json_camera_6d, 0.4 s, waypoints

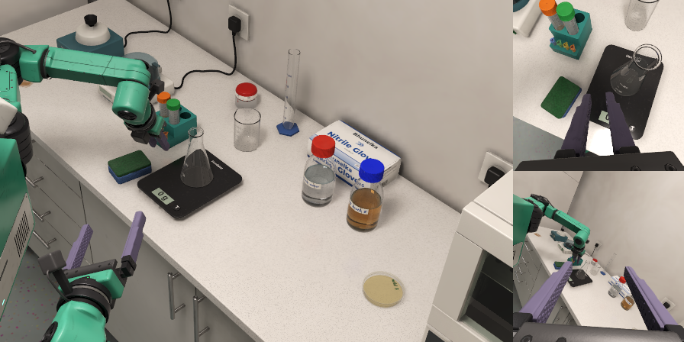R -217 84 1090, 7 -60 79, 93 -24 -27, 80. L -230 -64 1709, 14 35 93, 94 26 -24, 22. Camera 2145, 4 -75 -66
{"right": {"position": [-0.217, 0.084, 1.090], "rotation": [-0.351, -0.760, -0.547, 0.933, -0.238, -0.268], "gripper": 0.080}, "left": {"position": [-0.230, -0.064, 1.709], "rotation": [0.324, -0.900, 0.292, 0.936, 0.260, -0.237], "gripper": 0.022}}

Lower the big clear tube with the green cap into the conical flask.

{"right": {"position": [-0.217, 0.085, 1.090], "rotation": [-0.351, -0.760, -0.546, 0.933, -0.238, -0.268], "gripper": 0.080}, "left": {"position": [-0.233, -0.122, 1.740], "rotation": [0.085, -0.946, 0.312, 0.996, 0.083, -0.019], "gripper": 0.033}}
